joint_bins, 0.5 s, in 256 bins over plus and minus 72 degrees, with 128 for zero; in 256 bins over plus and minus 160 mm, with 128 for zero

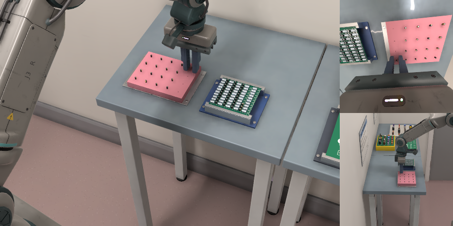R joints -8 49 -15 82 14 52 161, 662 -10 834, 0 0 -100, -15 99 0, 13. Torso joints 474. Camera -48 -481 1651, 52 40 -76, 56 -83 -5

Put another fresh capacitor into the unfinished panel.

128 126 127 128 128 130 128 0 128
